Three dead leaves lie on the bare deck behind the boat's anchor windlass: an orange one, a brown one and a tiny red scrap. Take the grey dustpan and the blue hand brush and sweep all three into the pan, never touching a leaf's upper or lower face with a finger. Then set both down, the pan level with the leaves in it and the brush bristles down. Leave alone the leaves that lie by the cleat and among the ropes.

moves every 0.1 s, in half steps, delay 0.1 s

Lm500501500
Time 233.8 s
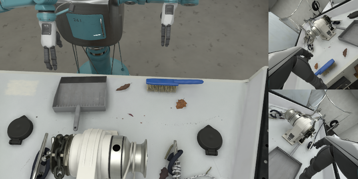C556 R428668405500600500495500400096t515488623i521606624m504606625e365643456 L537678447500600500505500600096t515512623i521394624m504394625e574674514

R503510495498490502500t500502501i500498501m500499500 L502504498t500499500i500501500
R506524488497474503500t500508502i500495501m500497500 L503510493
R510538479495460505500t500504501m500495500 L505518487t500496501i500503501m500503500
R511544475493450506500t500505501i500497501m500499500 L506526480t500497501m500501500
R513548475493446506500t500512502i500493502m500497501 L511536475t500496501i500504501m500505500
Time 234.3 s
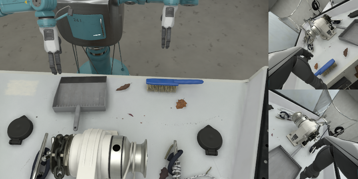C556 R430675401497600496522497403093t515494625i521601626m504603625e361649454 L538681444500600500505500600096t515509624i521397625m504396625e574676515

R513548476493446506500t500503500i500496500m500495500 L512542471t500493501i500505501m500501500
R513548475493446506500t500501499m500496500 L513548466t500496500i500502500m500502500
R511550475494446508500t500499499i500500499m500496500e490536494 L512550464t500496500i500504500m500505500
R511550475494446508500t500502499i500498499m500495499 L512552464t500497500
R513548475493446506500t500504500i500496500m500495500 L514550464t500496500i500504500m500505500
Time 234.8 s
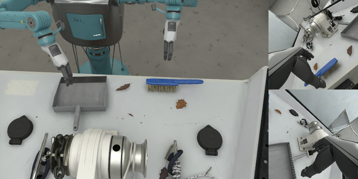C556 R433688394494599488567495426081t515500625i521595626m504596625e358660452 L541694435500600500505500600084t516502625i521404626m504402625e574678516

R513550475493446506500t500504500i500496500m500495500 L514550464t500496500i500503500m500505500
R513550475491446506500t500505500i500495500m500495500 L514552464t500496500i500504500m500506500
R511548475491446506500m500495500 L513552466t499496500i500508500m500505500
R511548475494446508500t500504500i500496500m500495500 L512554471t499496500i500503500m500505500
R511552475494446508500t500504500i500495500m500495500 L507556478t500496500i500503500m500505500
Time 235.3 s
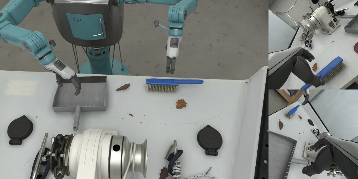C556 R436701387497598480594496467068t515506624i521588625m504588625e363671450 L544708426500600501505499600070t515496625i521412626m504410625e574678514

R511554475492446508500t500504500i500495500m500495500 L505558487t500496500i500503500m500505500
R510564479493454506500t500504500i500495500m500495500 L503552493t500496500m500505500
R507578484495466505500t500504500i500495500m500495500 L502544500t500496500i500503500m500504500
R504576491497480503500t500504500i500495500m500495500 L500532500t500501500i500499500m499500500
R502558498t500504500i500496500m500496500 L500522500t500493500i500504500m500502500
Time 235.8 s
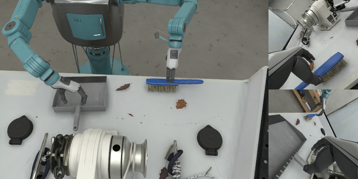C556 R439719382501597475600500502054t515512624i521580625m504581625e375680449 L545720424500600500505500600061t515491625i521415626m504416625e574679515

R500532500498498500500t500504500m500497500 L500512500t500498500i500501500m500501500
R500512500t500505500i500496500 Lt500497500m500502500
Rt500511499i500492499m500496499 Lt500502500i500501500m500501500
Rt500501500i500499500m500499500 Lm500499500
Rt500497500i500503500m500501500 Lt500501500m500499500
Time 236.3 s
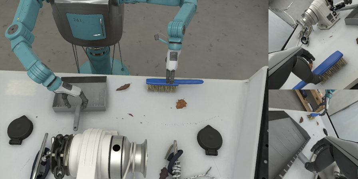C556 R439723382501597474600500503039t515521624i521573625m504576625e375683449 L545722424500600500505500600057t515489625i521417626m504417625e574679515

R500500500
hold
Le498514500
Re498492498
L500500500e498520500
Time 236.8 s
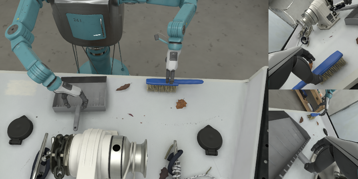C556 R439724382501597474600500503047t515516624i521578625m504578625e374682449 L545722424500600500505500600057t515489625i521417626m504417625e574681515

Le498526500
Le495532497
Le496530499
Le492536494
Le490544492
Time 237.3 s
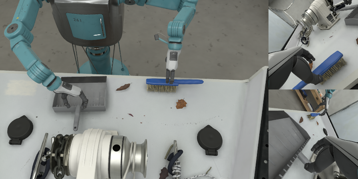C556 R439723382501597474600500503047t515516624i521578625m504578625e374682449 L545722424500600500505500600057t515489625i521417626m504417625e573689514

Le487548489
Le485550489
Le485544489
hold
hold
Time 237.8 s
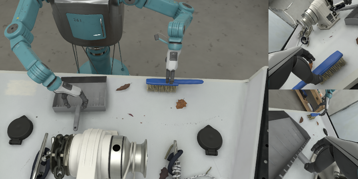C556 R439723382501597474600500503047t515516624i521578625m504578625e374682449 L545722424500600500505500600057t515489625i521417626m504417625e570700512

hold
R500514498t500502500i500499500 L500512498t500499500m500501500
R501528496t500506500i500497500m500499500 L501526494t500494500i500503500m500502500
R501540494t500502500i500498500m500498500 L501536494t500500499i500500499m500501500
R501542494t500505500i500495500m500495500 L501536496t500495500i500503500m500502500
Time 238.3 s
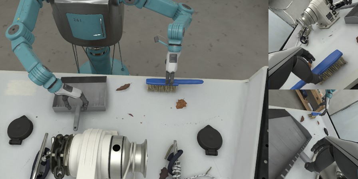C556 R439728381501597474600500503042t515519624i521575625m504577625e376684449 L545727423500600500505500600053t515486624i521419626m504418625e569701512

R500538498t500504500i500495500 L500534498t500499500m500502500
R500528500i500495500m500495500 L500528498t500496500i500505500m500505500
R500518500t500504500i500495500m500495500 L500516500t500496500i500505500m500505500
R500506500t500504500i500495500m500495500 Lt500496500i500506500m500505500
Rt500504500i500495500m500495500 Lt500496500i500506500m500505500
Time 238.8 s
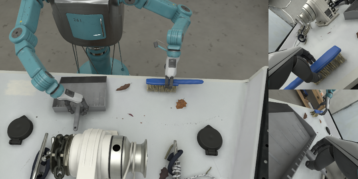C556 R439735381501597474600500503029t516525624i521568625m504569625e377688450 L545732423500600500505500600042t515482624i521425626m504424625e568704513

Rt500504500i500495500m500495500 Lt500496500i500506500m500505500
Rt500504500i500495500m500495500 Lt500496500i500506500m500505500
Rt500504500i500495500m500495500 Lt500496500i500506500m500505500
Rt499502500i500499500m500495500 Lt500501500i500501500m500505500
Ri500498500m499500500 Lt500498500i500503500m500501500
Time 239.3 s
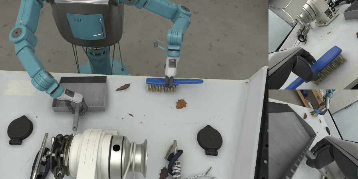C556 R439735381501597474600500503020t515528625i521563626m504562626e377688450 L545732423500600500505500600034t515479625i521431626m504431626e568704513

R498500500t500509498i500494498m500499499 Lt500491498i500507498m500501499
R492500502500506500500t501515496i500490497m500497498 Lt501483496i500511497m500503498
R485500506502514500500t502518494i499488496m500495498 Lt501480495i500512496m500505498
R472500513506526501500m500495498 Lt502482496
R461500517512536499500t502517495i499487496m500494498 L500498500i499513497
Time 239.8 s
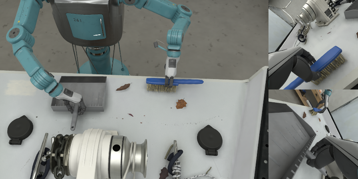C556 R435735382498597476600500493017t515530624i521562626m504563625e370688450 L545732423500600500505500600031t515477624i521432625m504431625e568704513

R450498522516544496500i500488496 L500488500
R442498526521550493500e425492515 L500476500
R437500531526552490500 L502462500500498500500
R435500531528552487500 L504454499500494500500
R437500531529550483500 L515458494500482500500
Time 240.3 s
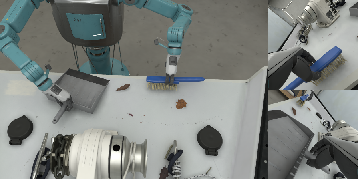C556 R420735390499600496587499451017t514530624i522561625m504562625e351688455 L546726423500600500503500600031t515478624i521432626m504431625e569700512

R438500533530548479500 L525468492500472500500
R442500534531546474500t504518494 L531482491500464500500
R446500533529546473500 L533492490500462498500
R452502532526544469500 L532498488500462498500
R456502531523544468500e438510551 L533498490500462500500
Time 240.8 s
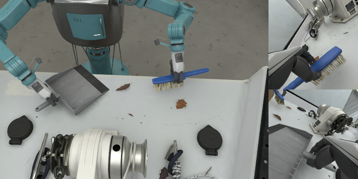C556 R406735400525595517558499419017t515530624i522561626m504563625e333692466 L553722420500600500472500596031t515478624i521432626m504431625e571695509

R460502530521544464500 L533498490498462500500
R466502530520542463500 L533500490500462500500
R472502529517542459500 L533498490500462500500
R475504526513542458500 L533498490500462500500
R479504525509540459500 L533500490500462498500
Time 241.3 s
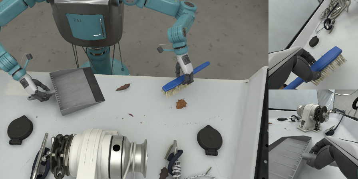C556 R399735407563577514522499402017t515530624i522561625m504563625e319695482 L562722418500600500440500580031t515478624i521432626m504431625e571692505

R487502524507540457500 L532500488500462498500
R494486520502536456500 L532500488500462500500
R502468518501528459500 L533500490500462500500
R511452520500520463500 L533500490500462500500
R520446526499516467500t505518495 L531500491500464500500
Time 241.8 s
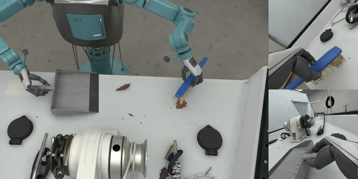C556 R399729412587549494493499400017t514530624i521561626m504562625e313698495 L571722415500600500416500554031t515478624i521432626m504431625e568696496

R540460538499514478500 L531500491500464498500
R552484548502514489500 L531500491500464498500
R550506546502516498500 L530500489500464500500
R542524540500516502500 L530502489500464500500
R528534524500510508500 L525512492500470498500
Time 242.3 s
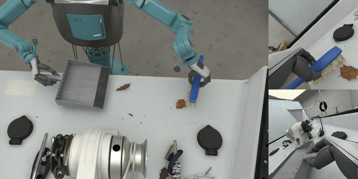C556 R410726423589542482480500402017t516530624i521561626m504562625e319716504 L580723412500600500403500523031t515478624i521432626m504431625e563699486

R513538511502504510500 L518526496500480498500
R505536503502500510500 L510530498500490500500
R502532500502498508500 L504524499
R500520500 L500512500
R498508500500500502500
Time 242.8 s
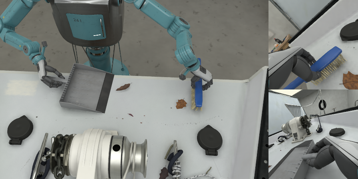C556 R412735424585549481478500402017t515530624i522561625m504562625e322720504 L582729411500600500401500514031t515478624i521432626m504431625e561702485

hold
hold
R500500500 L489512498
L475522498500502500500
L451518501
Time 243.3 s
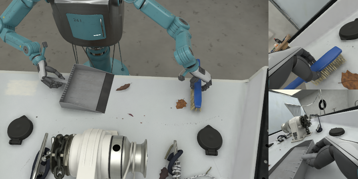C556 R412735424585550481478500402017t515530624i522561625m504562625e322720505 L580731411500600500401500514031t515478624i521432626m504431625e560703485

L432508507
L418502511e488516494
L414498510e500488490
L414498510e516452490
L417500513500500500500e521430485
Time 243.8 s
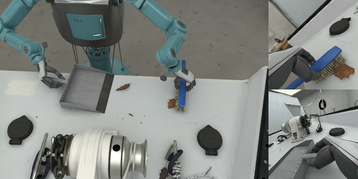C556 R412735424585550481478500402017t516530624i522561625m504562625e322720505 L559732413501600500401501515031t515478624i521432626m504431625e560702483

L417500515e514430478
L417500515e503436470
L417500513e494442464
L417500513e484448458
L415500513e475454454
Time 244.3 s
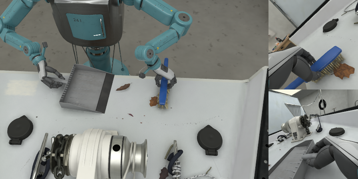C556 R412735424585550481478500402017t516530624i522561625m504562625e322720505 L536732417501600499401501515031t515478624i521432626m504431625e560685475

L415500513e469460454
L417500513e462462451
L417500513e458468452
L417500513e452474452
L417500513e448476452
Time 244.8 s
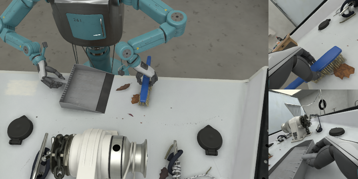C556 R412735424585550481478500402017t516530624i522561625m504562625e322720505 L514732420501600499401501515031t515478624i521432626m504431625e549676462

L414500511e442480454
L414500511e439484457
L415500513e435482459
L415500513e427474461
L414500511e424466466
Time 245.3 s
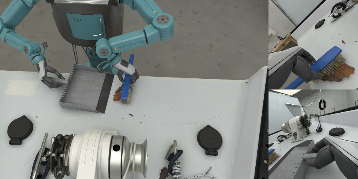C556 R412735424585550481478500402017t516530624i522561625m504562625e322720505 L491732424501600499401501515031t515478624i521432626m504431625e532671450

L416500511e420460471
L427498511e428460480
L436496508e433462487
L445494509e443464493
Rm501493497 L448492508500500502500e444466497
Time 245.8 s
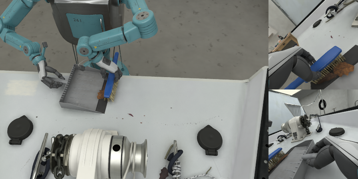C556 R412735424585550481478500402017t516530624i522561625m504562625e322720505 L472732426501600500401501515031t515478624i521432626m504431625e512661445

L452492507e449468500
L452496507e445474500
L452500507e449490500
L450504507e454504498
L455504508e461508499
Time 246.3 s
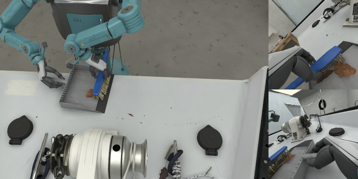C556 R412735424585550481478500402017t516530624i522561625m504562625e322720505 L459731428500600500401500514031t515477624i521432626m504431625e498656445

L464498506
L484484502
L505466497e502468508
L528452487e522448514
L548452477500502500500e540454513
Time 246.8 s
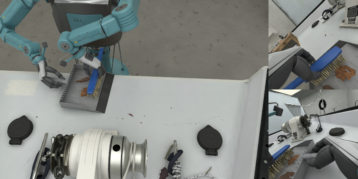C556 R412735424585550481478500402017t516530624i522561625m504562625e322720505 L457725428500600500401500515031t515478624i521432626m504431625e496651446

L567468460e560476509
L582488448500502500500e569492507
L589500443500504500500e569498507
R502496500502500498500 L591500442
R507484496498500492500 L591498442500504500500
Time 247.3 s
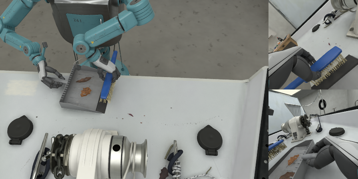C556 R412735424585549481478500402017t516530624i522561625m505562625e322720504 L478722415500600500402500517031t515478624i521432626m504431625e513648449

R515474486496500484500 L591500442
R535472472496504484500e531524474 L589500443500504498500
R555476461497506486500 L589500443
R567484454498508490500i498488496m500495498 L589500443498504500500
R569494451499508496500 L587502443
